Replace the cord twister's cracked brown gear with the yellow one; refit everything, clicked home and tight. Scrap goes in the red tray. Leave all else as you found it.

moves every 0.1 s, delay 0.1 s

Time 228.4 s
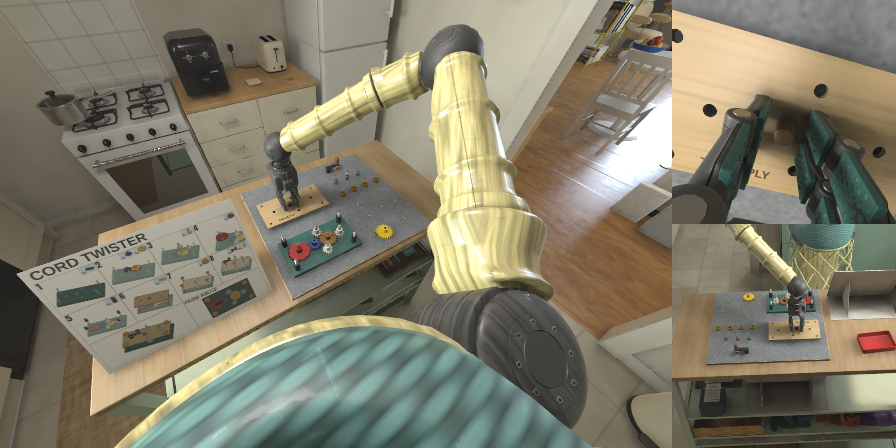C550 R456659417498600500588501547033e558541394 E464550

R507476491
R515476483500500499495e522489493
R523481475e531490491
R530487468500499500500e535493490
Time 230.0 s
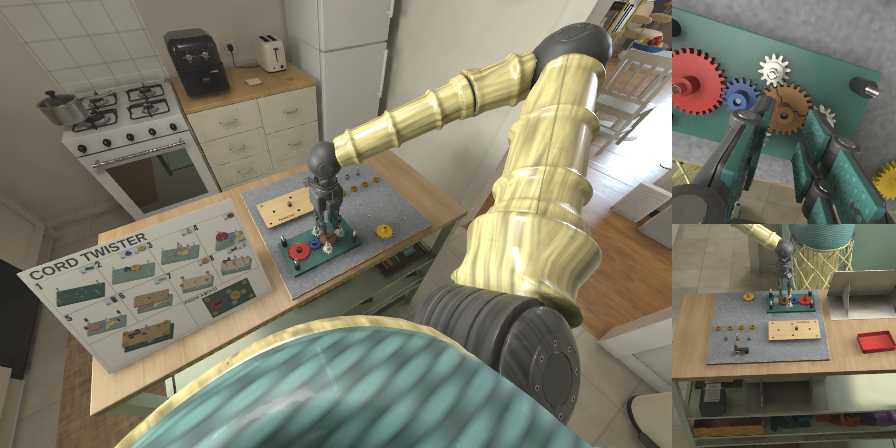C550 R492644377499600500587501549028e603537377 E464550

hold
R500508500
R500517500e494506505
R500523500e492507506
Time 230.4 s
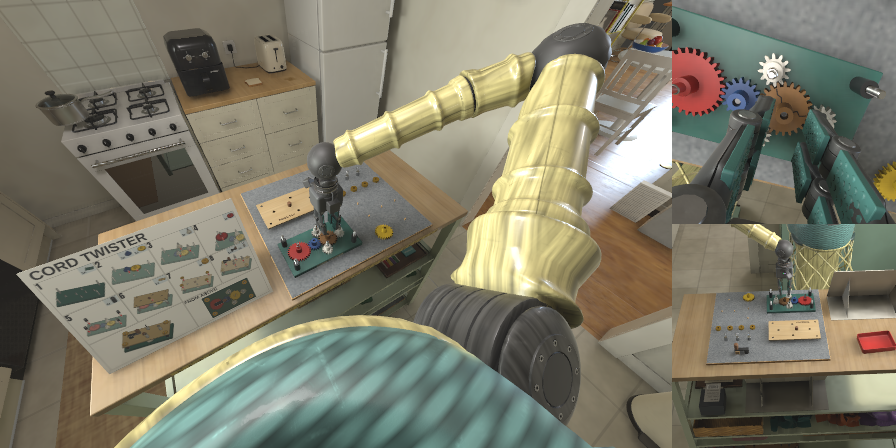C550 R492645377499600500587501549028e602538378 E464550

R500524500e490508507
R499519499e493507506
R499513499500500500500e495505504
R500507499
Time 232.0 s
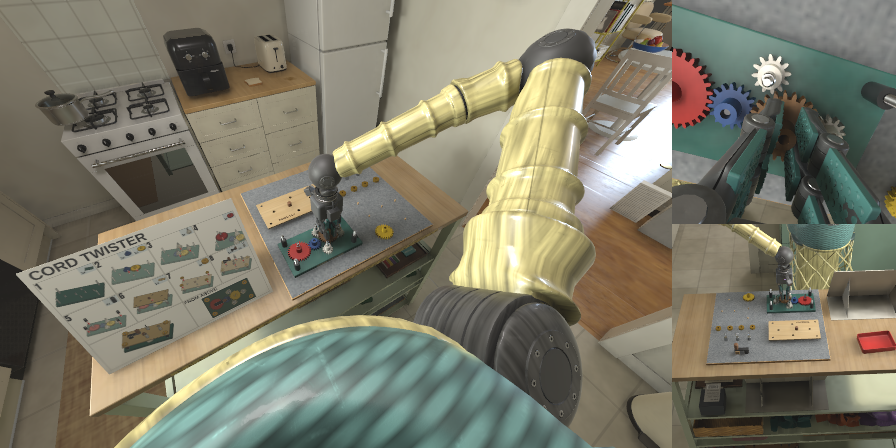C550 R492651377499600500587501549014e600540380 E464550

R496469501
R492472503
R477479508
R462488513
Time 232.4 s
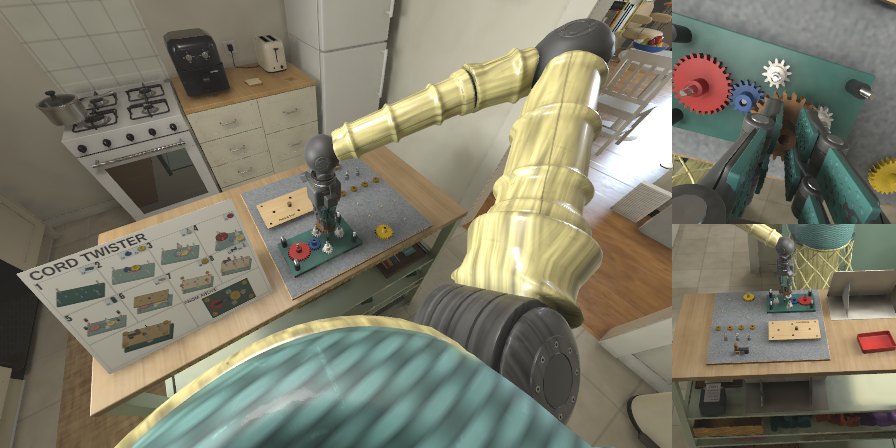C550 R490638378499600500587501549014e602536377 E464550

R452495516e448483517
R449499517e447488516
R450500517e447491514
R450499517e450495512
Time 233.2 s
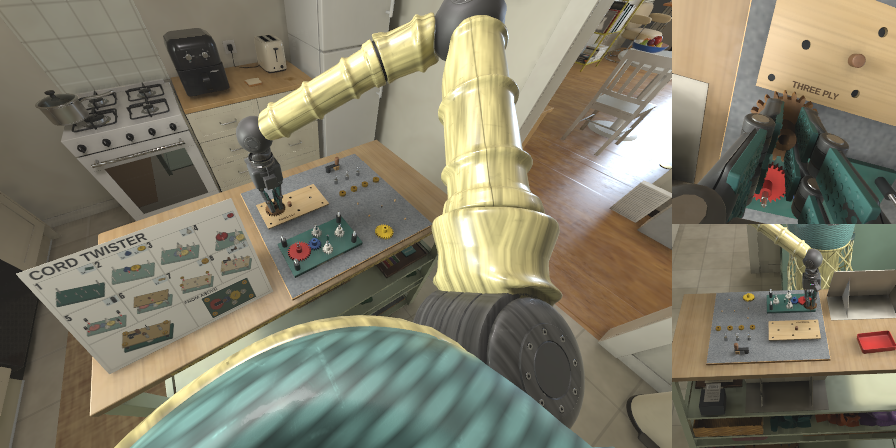C550 R447636393500600499587500549014e558525389 E464550

R448500509e452503503
R447500506e451504501
R447500504e452506500
R447500501e453506498
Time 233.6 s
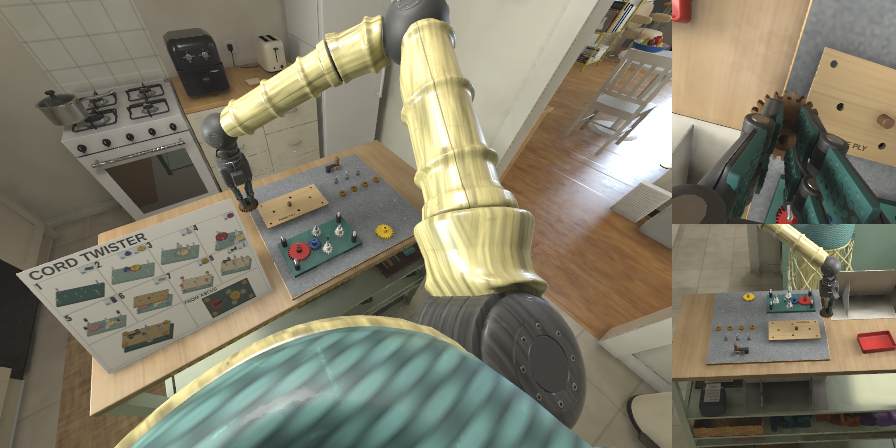C550 R424636397500600499587500549014e536527391 E464550

R448500498e452506495
R448499496e453507493
R448500495e453509492
R447500494e453511491
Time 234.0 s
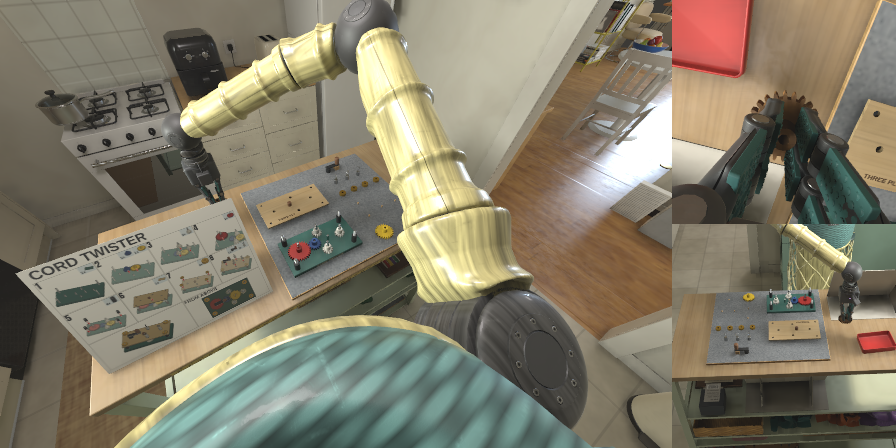C550 R401636396500600499587501549014e514530389 E464550

R447504494e453513489
R449508494e453515487
R453517494e456520487
R458525495e460525488
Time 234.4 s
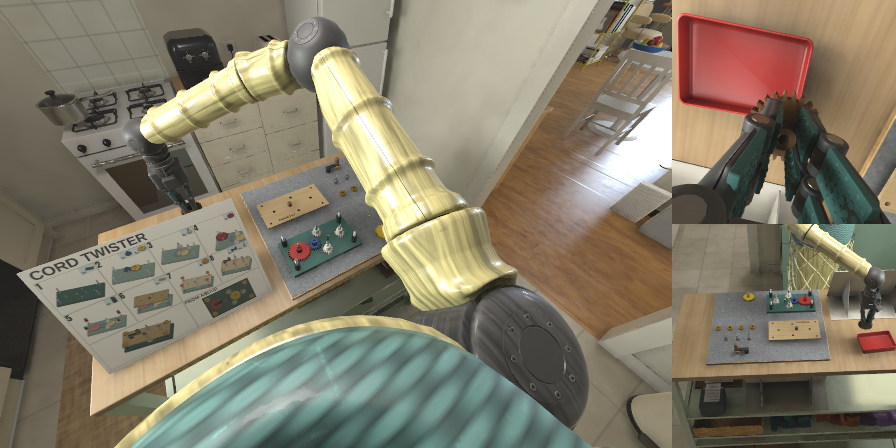C550 R378639393500600499587501549014e492536385 E464550

R468525497e468523490
R478520499e479518493
R489511500
hold
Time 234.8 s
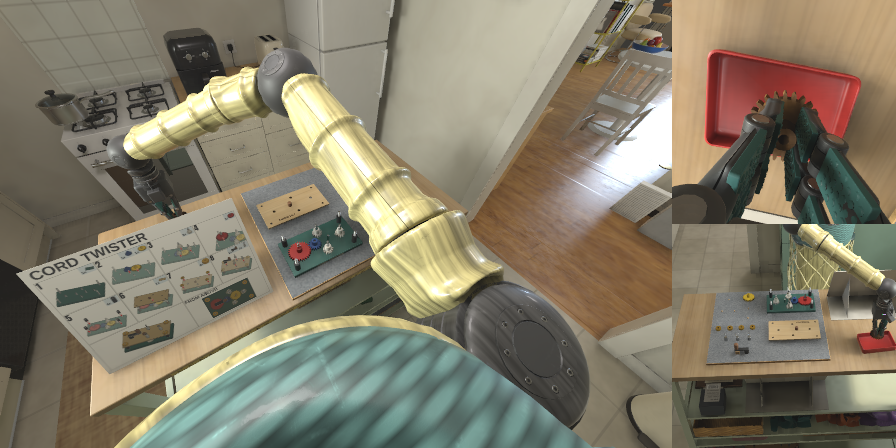C550 R365648392500600499587501549014e478546380 E464550

hold
hold
hold
hold
hold
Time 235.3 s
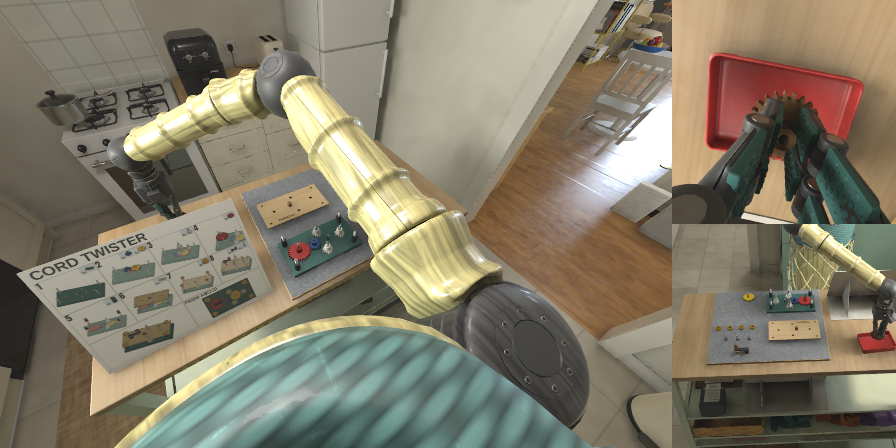C550 R365649392499600500587501549014e477547380 E464550

R501500500
hold
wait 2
R500501498
R500505495
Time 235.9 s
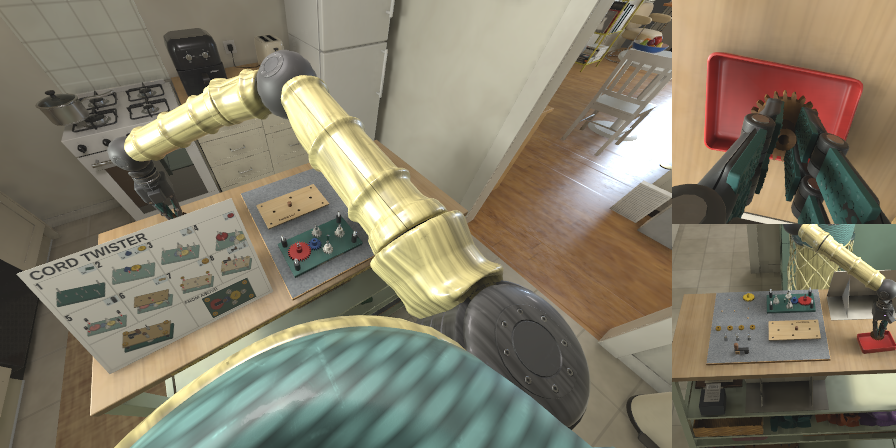C550 R365649392499600500587501549014e477547380 E464550

R500512496
R500519499
R500525500
R500526500e496516501
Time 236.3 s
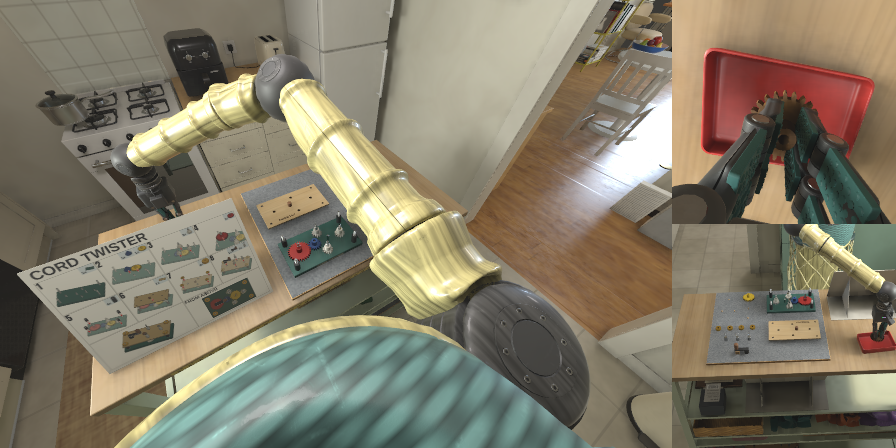C550 R365654391499600500587501549014e476549380 E464550

R500520499e499515502
R500513499e498510501
hold
hold
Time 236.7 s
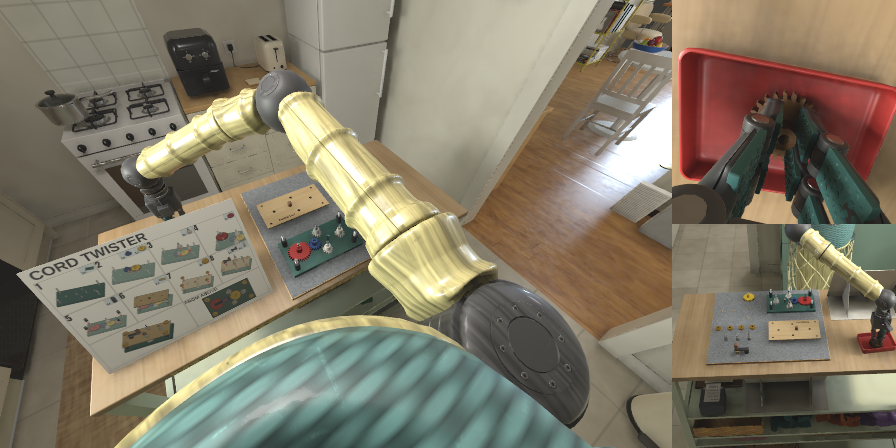C550 R365663391499600500587501549014e474555380 E464550

hold
R500501500500500500514
hold
hold
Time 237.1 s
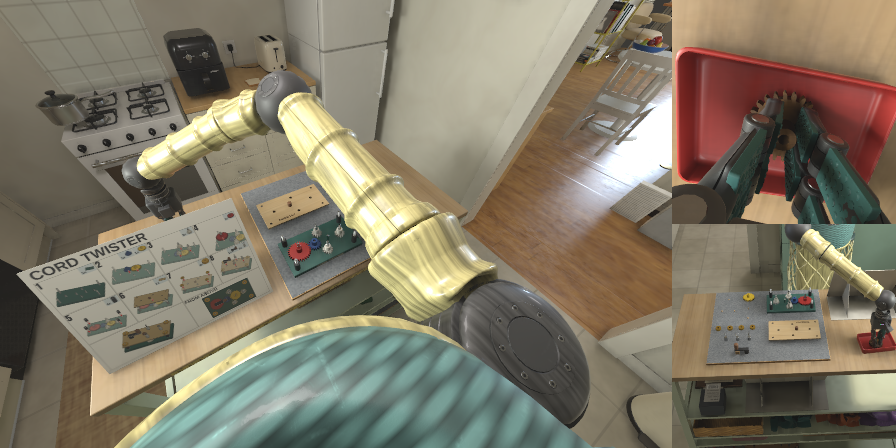C550 R365663391499600500587501549019e474555381 E464550

hold
hold
hold
R500488500
R500477500
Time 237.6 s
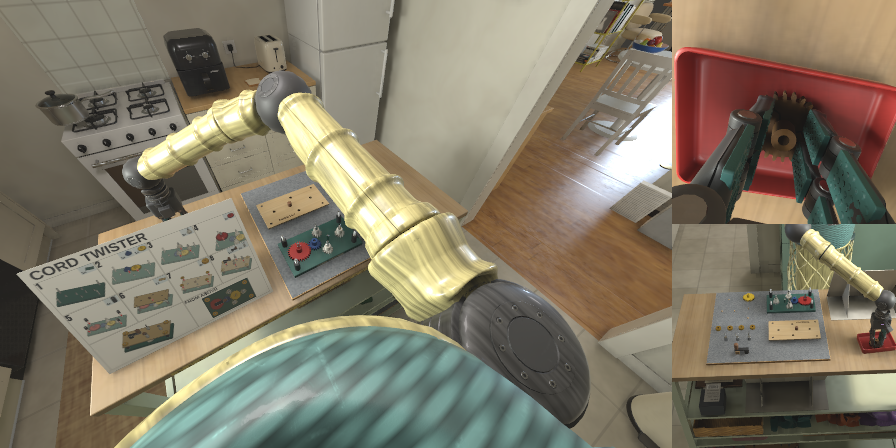C550 R365663391499600500587501549028e474555380 E464550

R500471499
R501470499e508485501
R509471501
R520474502
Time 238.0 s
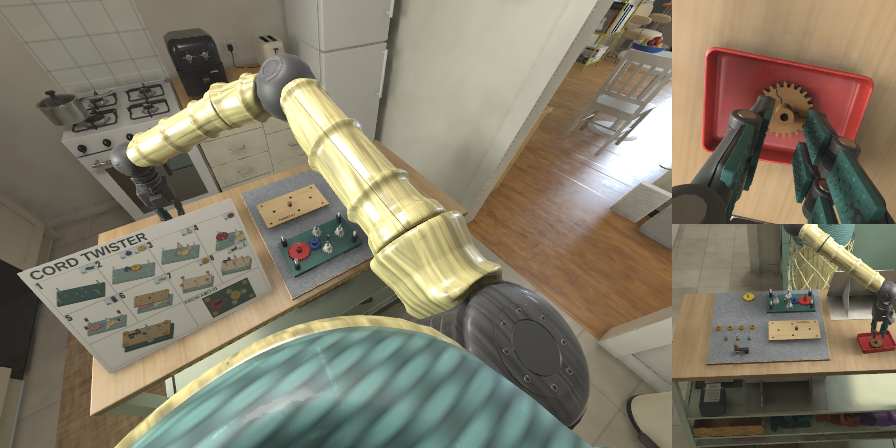C549 R366650391499600500587501549028e477548381 E464550

R533481502
R545489503e541482515
R551496504e546486516
R554499504e547486514
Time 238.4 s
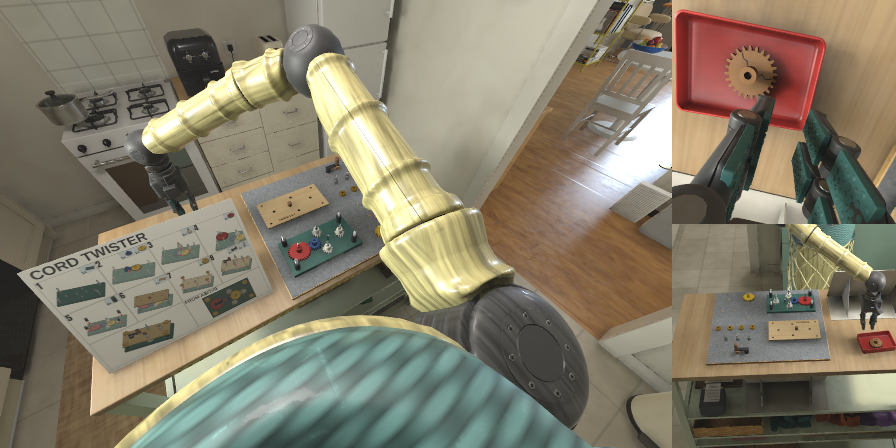C549 R382643392499600500587501549028e490538385 E464550

R555500504e548488513
R555500503e548490511
R555500504e548491509
R555501504e548492507
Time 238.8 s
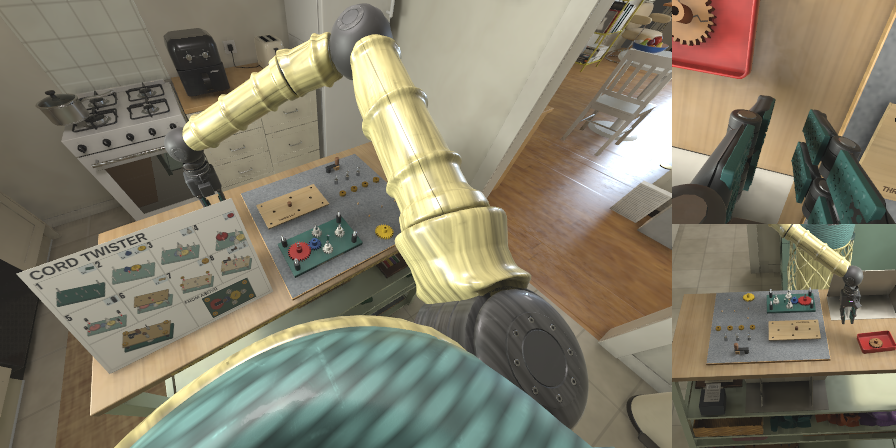C550 R405643393498600500587501549028e512532390 E464550

R555501504e549493505
R555501504e549494503
R555500503500499499500e551496502
R555500502e552498500
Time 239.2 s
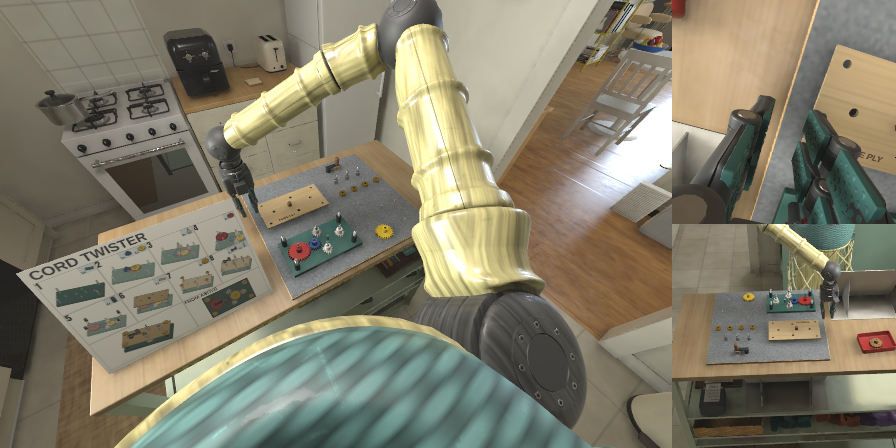C550 R430643395498600500587501549028e534529392 E464550

R555500501e553499498
R555500501e553501496
R555500499e554503494
R555501498
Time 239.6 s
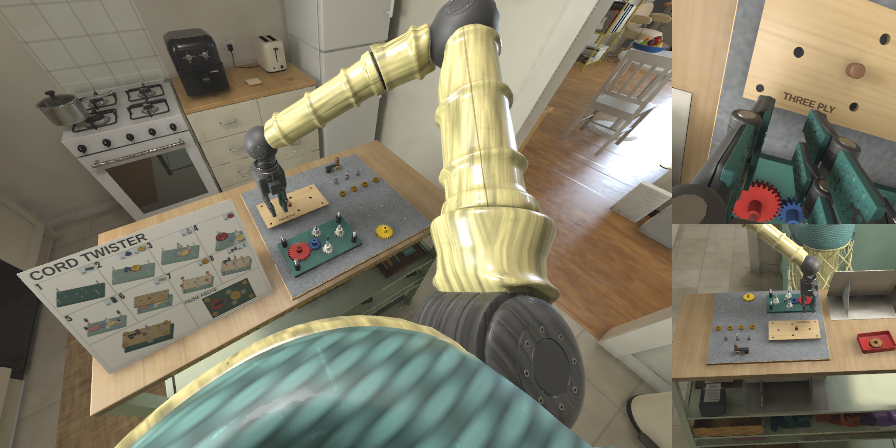C550 R454643395498600501587501550028e558529390 E464550

R555501497
R555500496e557509486
R555500496e559515484
R555500496e559519481
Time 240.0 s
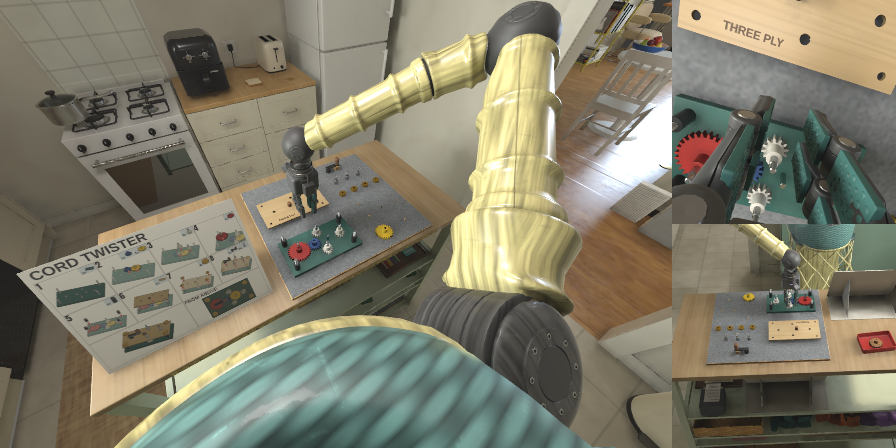C550 R478643393498600501587501550028e583531385 E464550

R555501495
R555501494
R552500495
R549500495e556540469
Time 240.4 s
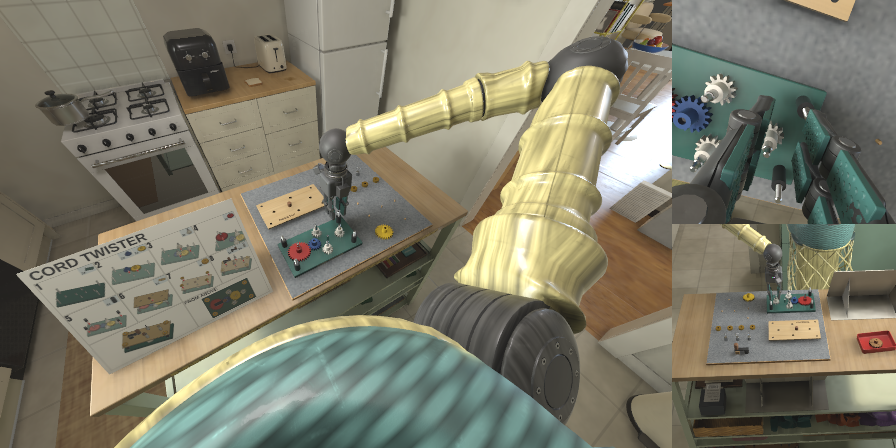C550 R502644391498600501587501550028e610541374 E464550

R544502495e550547469
R538503496
R535504497
R534507496
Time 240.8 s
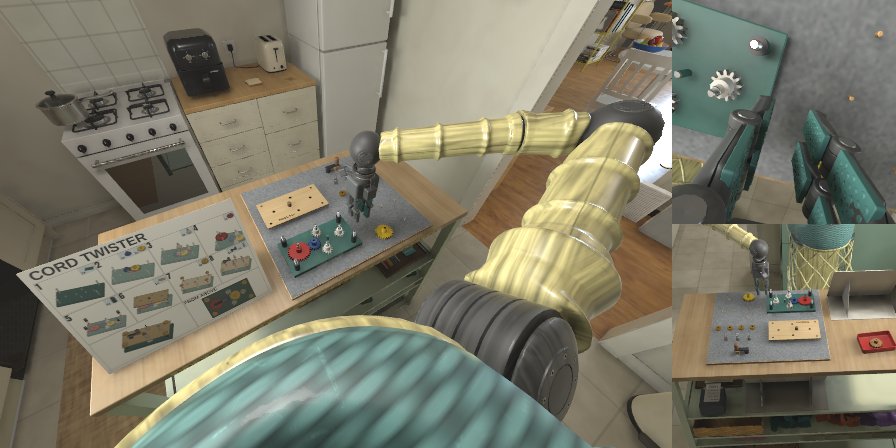C550 R520644389498600501587501550028e633561359 E464550

R535511496499499499500
R536513496e524554463
R533513497e520536466
R529512497e517526469
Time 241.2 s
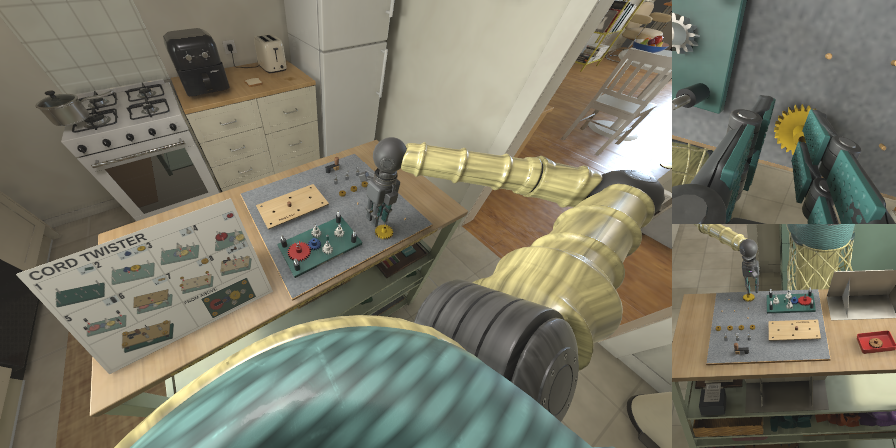C550 R535649387498600500586502551028e646588343 E464550

R519507498
R507503499
R501501500
hold
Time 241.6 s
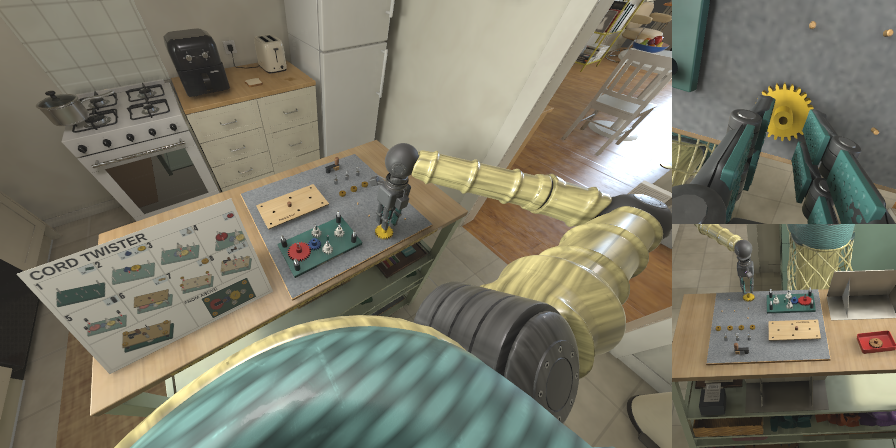C550 R542651387499600500586501551028e651596334 E464550

hold
R500504499501501500500
R499510499
R499515499
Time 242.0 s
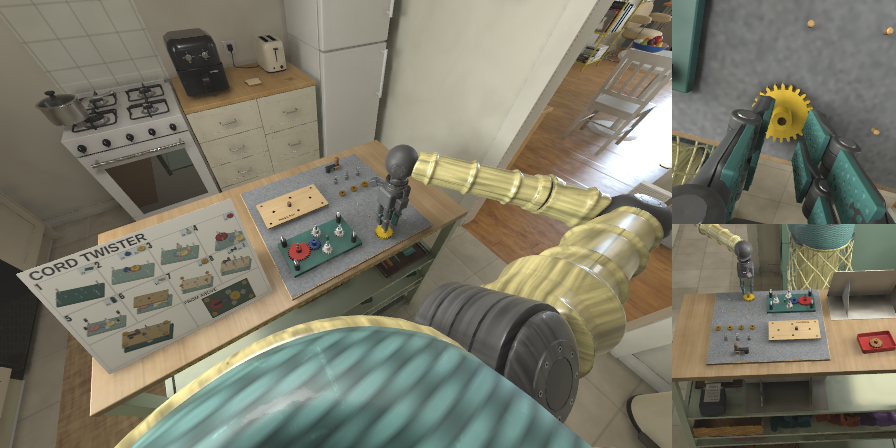C550 R542653387499600501587501550028e651596334 E464550

R499516500
R499515500
R500512499
R500506499
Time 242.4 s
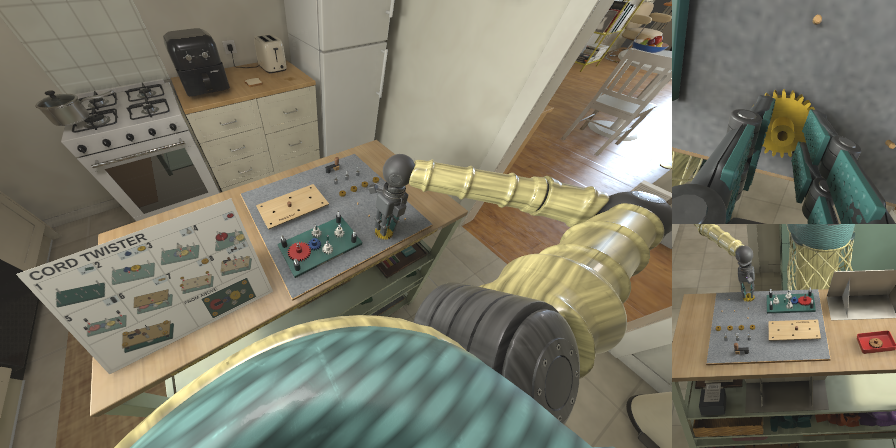C550 R542660387499600501587500550028e651595334 E464550

hold
R499500500
R499500500500500500472
hold
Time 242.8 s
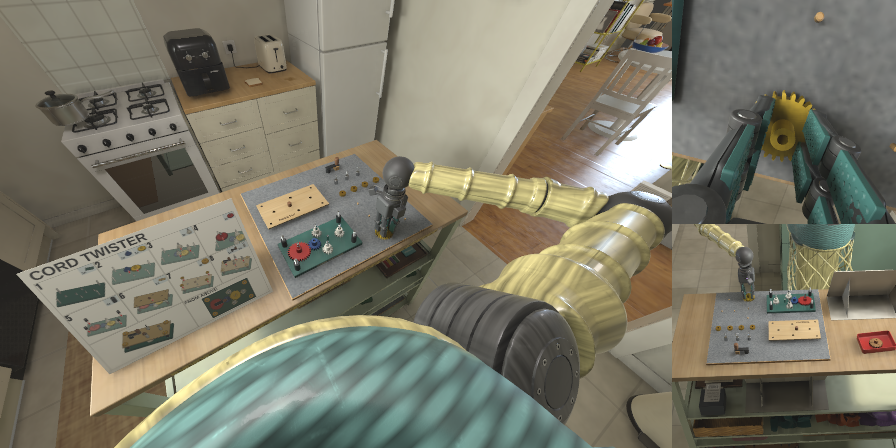C550 R542661387499600501587500550028e651595334 E464550

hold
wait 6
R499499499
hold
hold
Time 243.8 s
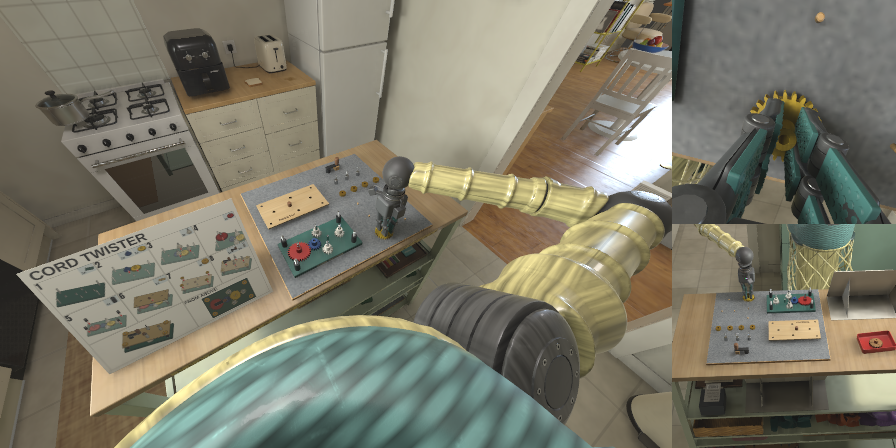C550 R542661387499600501587501550014e651595334 E464550

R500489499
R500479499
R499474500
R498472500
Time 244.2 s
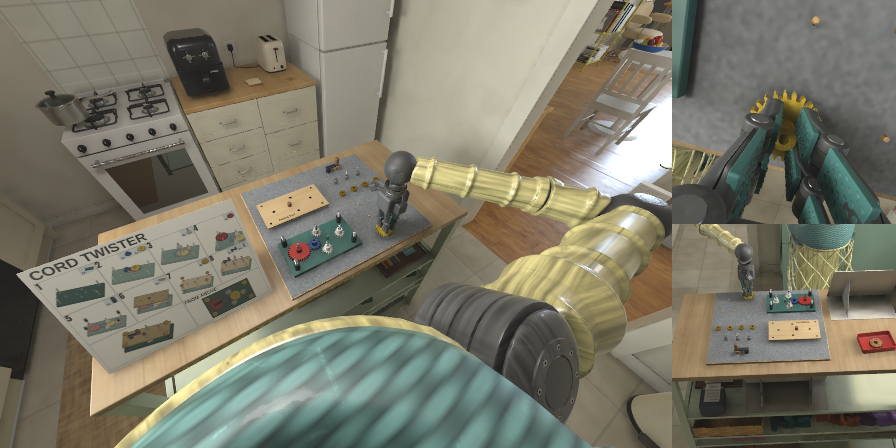C550 R542655387499600501587501550015e651596333 E464550

R496470499
R491471498
R477477495
R464486492
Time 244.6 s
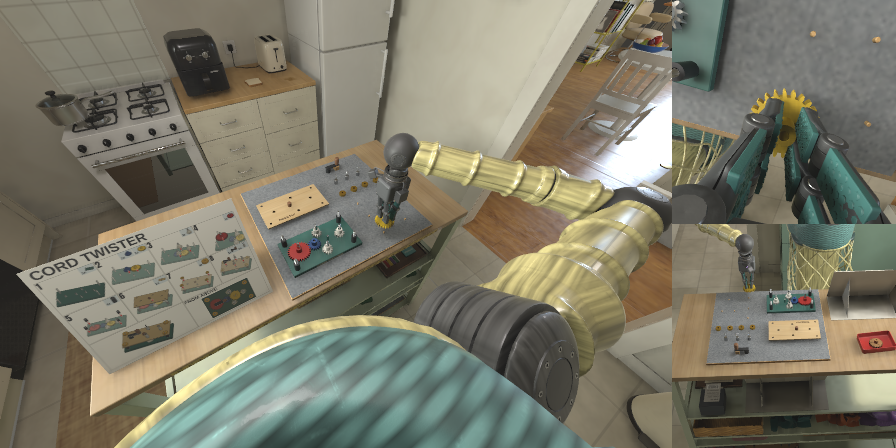C550 R538643386499600501587501550014e650593336 E464550

R458493491
R457497491
R457499491e463443539
R457500491500501501500e459442537
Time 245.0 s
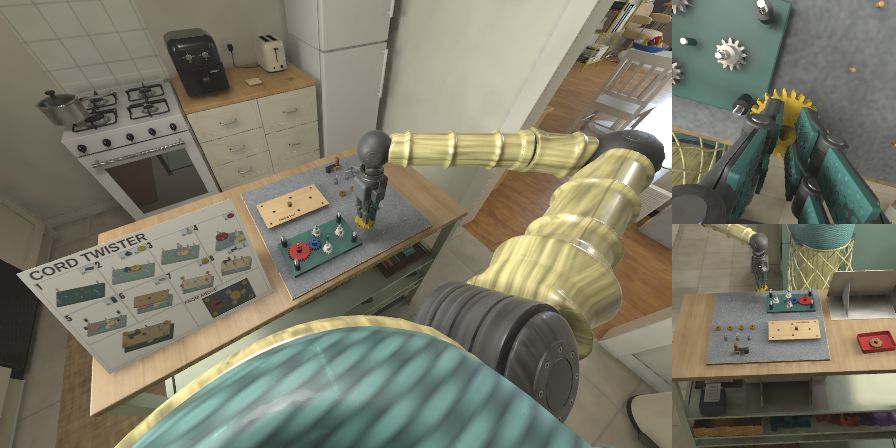C550 R521640382500600501587500550014e640572353 E464550

R455499491e453447535
R452500490e448452534
R455500490
R464499492e456467520
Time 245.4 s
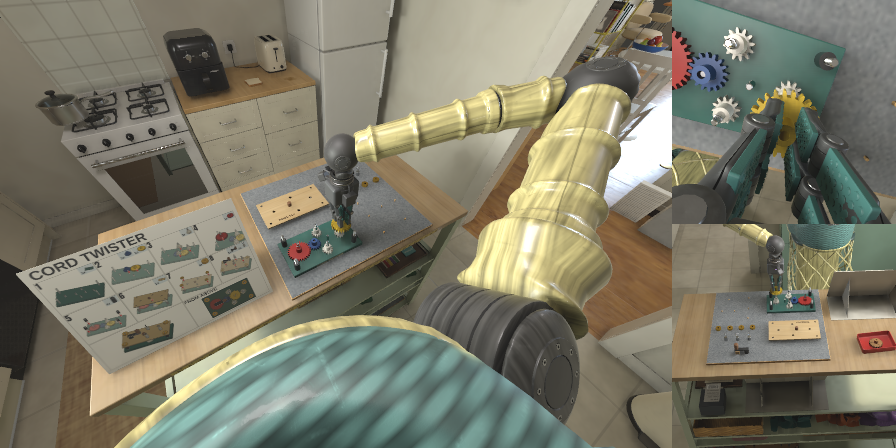C550 R501640379500600501587499549014e618547370 E464550

R476500494e470479512
R489500497e487493505
hold
hold
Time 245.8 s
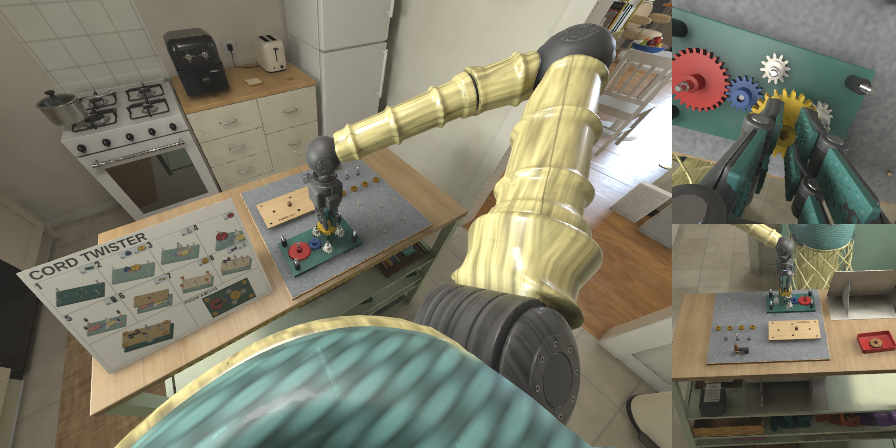C550 R492640377499600501587500549014e604537377 E464550

hold
R498509500500499500500
R497519501
R498525501500499500500
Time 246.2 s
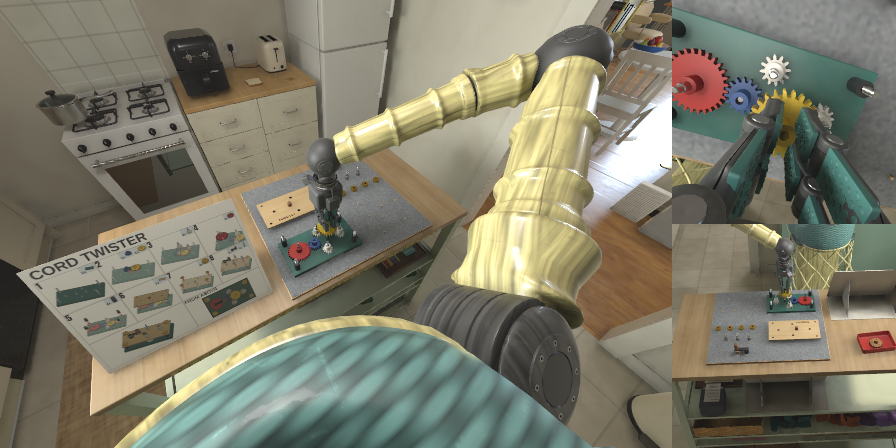C549 R492643377499600500587501550014e604538377 E464550

R500524500
R500518499e495508505
R500514499
R500517499
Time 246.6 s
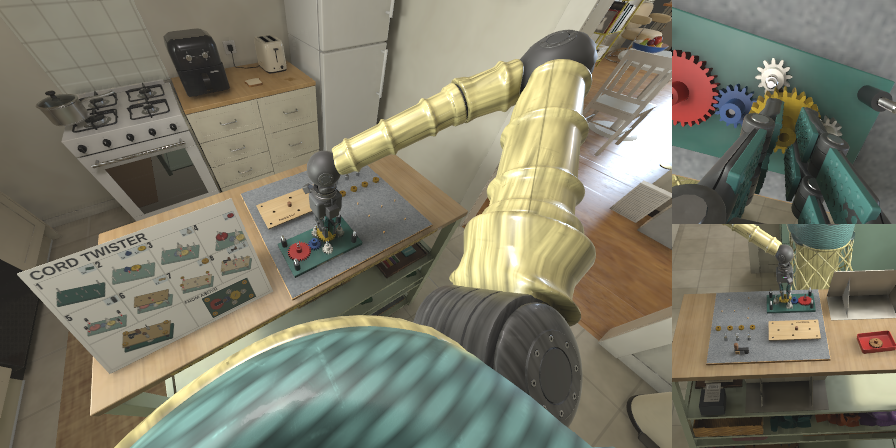C549 R491650378498600501586501551014e600540380 E464550

R501520500
R501518500
hold
hold
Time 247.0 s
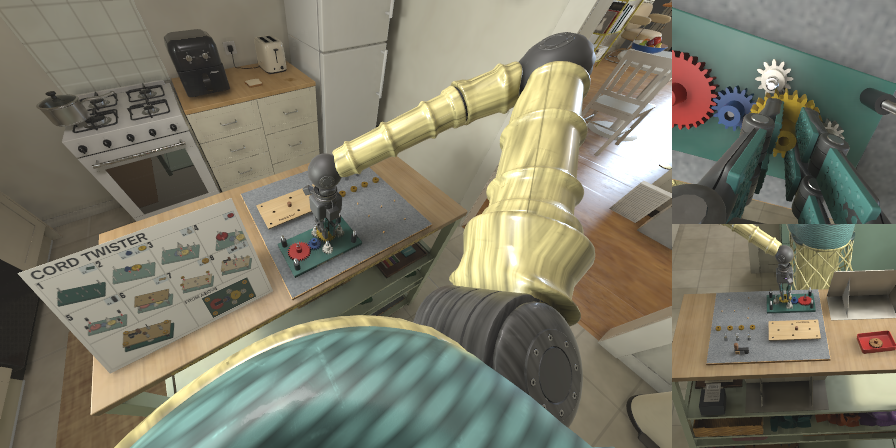C549 R491652378497600502586501551014e600541381 E464550

R501506500
R501499500
R502497499
hold
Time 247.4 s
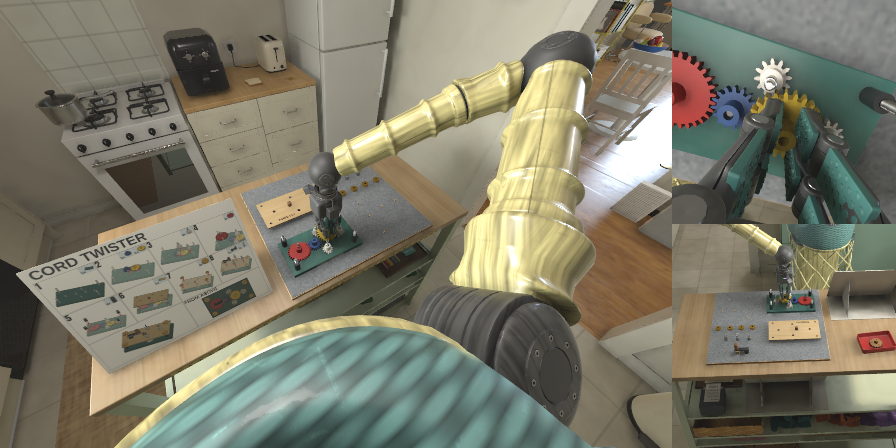C550 R492651377498600500586501551014e601540379 E464550

R500501498
R500505499
R500505500
hold
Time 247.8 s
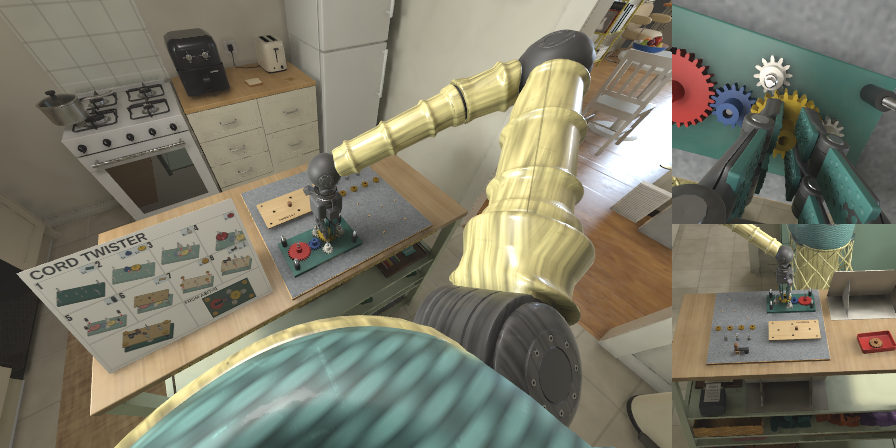C550 R492652377499600500586501551014e600540380 E464550

hold
R500500500
R500498500
R499497500
R498498499e498503501
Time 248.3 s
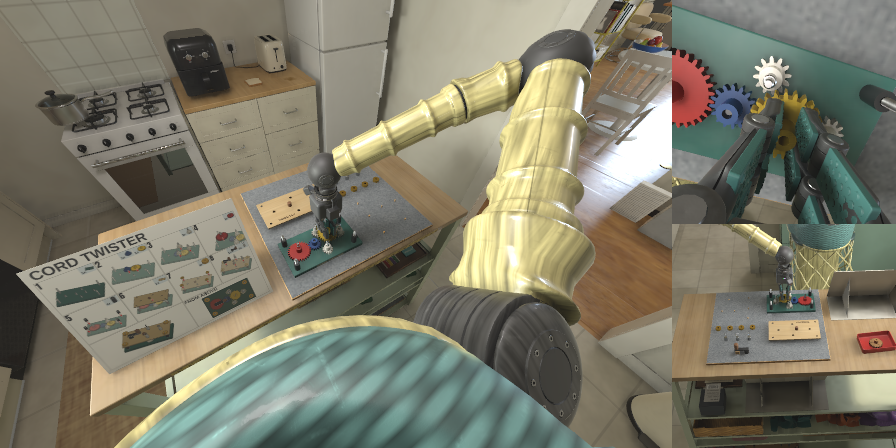C550 R492651377499600500586501551014e600540380 E464550

R498502499
R498506500
hold
hold
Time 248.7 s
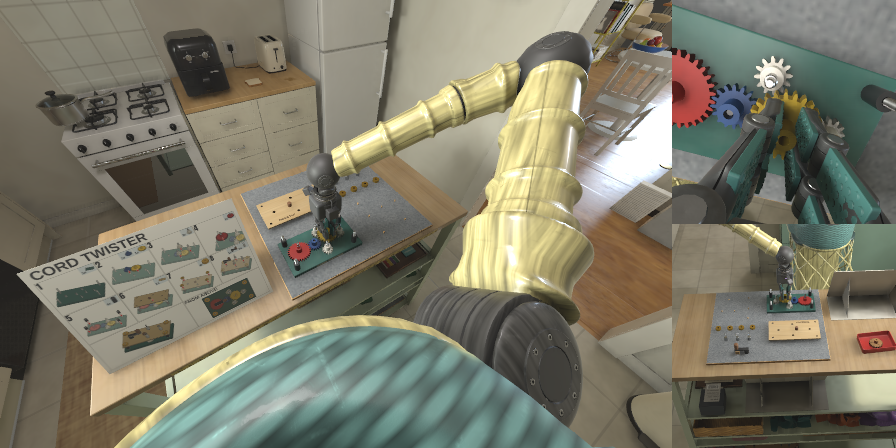C549 R492652377499600500586500550014e599541381 E464550

R499500500
R499498500
R500497500
R500498499
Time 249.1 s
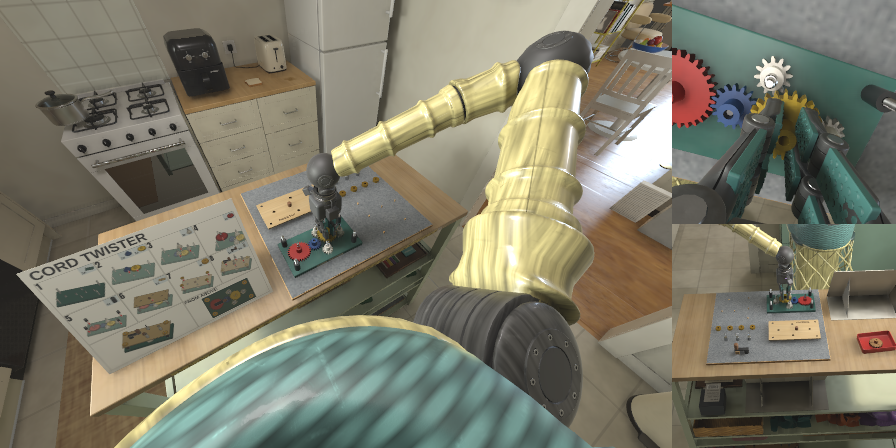C550 R492652377499600500586501550014e600540380 E464550

R500502499
R500505499
R500504500
hold
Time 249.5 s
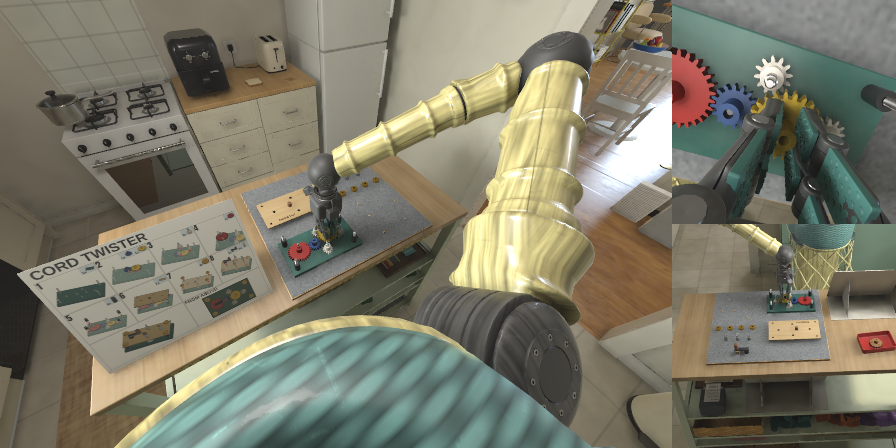C550 R492652377499600501586501551014e600541380 E464550

hold
R500500500
R500498500
R500497500
R499498501
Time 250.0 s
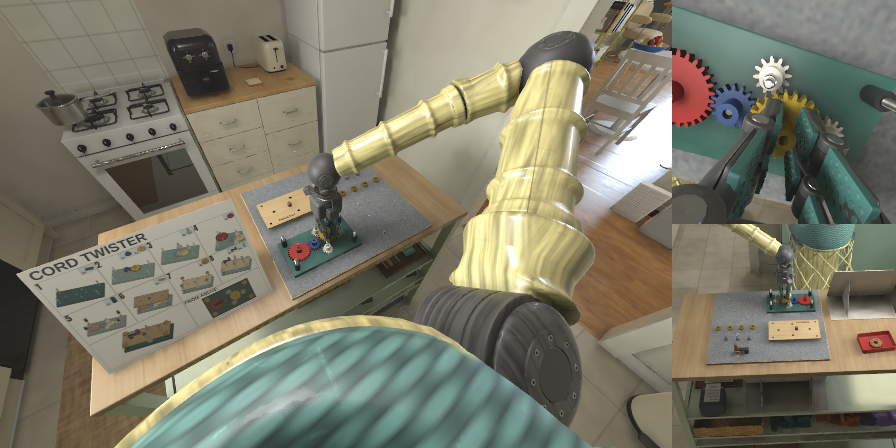C550 R492651377499600500586501550014e600540380 E464550

R498502501
R499506500
hold
R499504500
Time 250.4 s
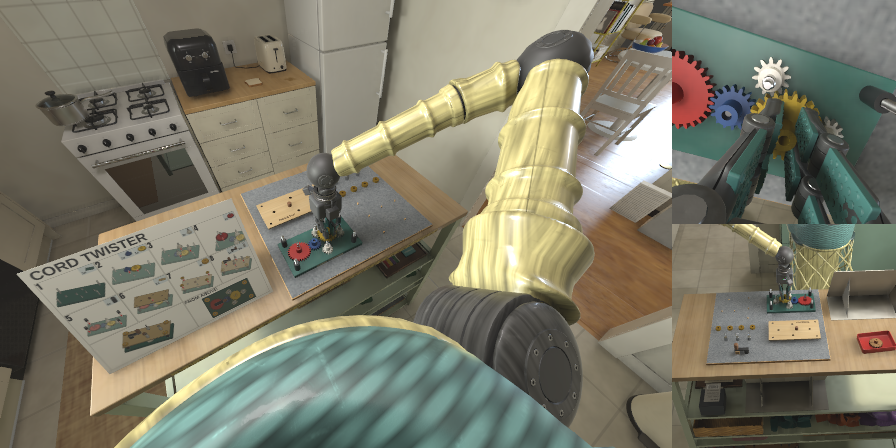C549 R492652378499600500586500550014e600540380 E464550

hold
hold
R499500500
R499498500
R499497499
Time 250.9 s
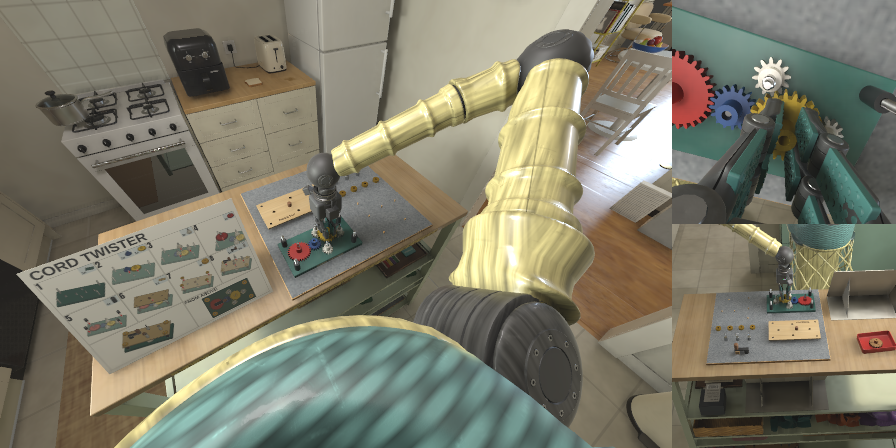C550 R492652377499600500586500550014e599540380 E464550

R499498497
R499502497
R499505499
R500504500
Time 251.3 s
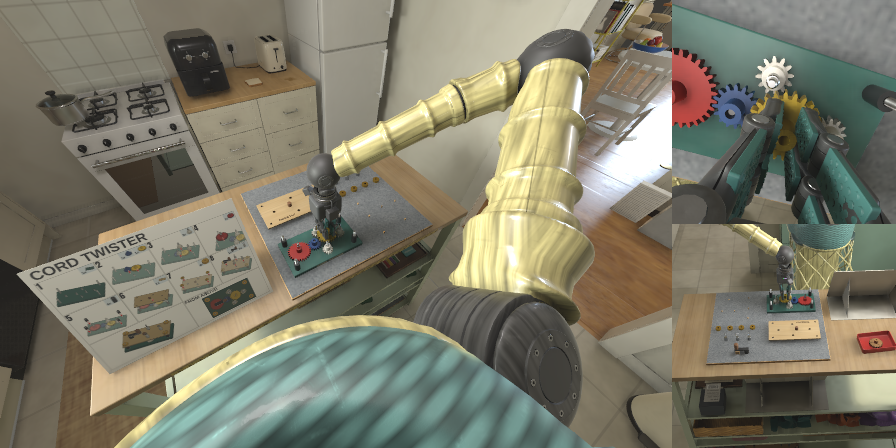C550 R492652377499600500586501550014e600540380 E464550

hold
hold
R500500500e501505500
R500498500e503503499
R501497501
